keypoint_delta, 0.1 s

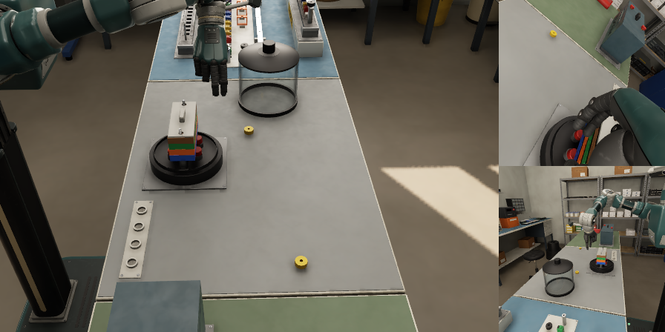R -73 645 1061, 0 100 0, 4 0 -100, 35, tips 14 22 124, 24 72 125, 6 72 125, -10 40 66, -22 40 59. Base. Camera 832, 0 65 76, 100 0 0

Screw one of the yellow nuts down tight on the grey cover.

R525546522484500492516500507t500500500i500500500m500500500r500500500l500500500 B500500500
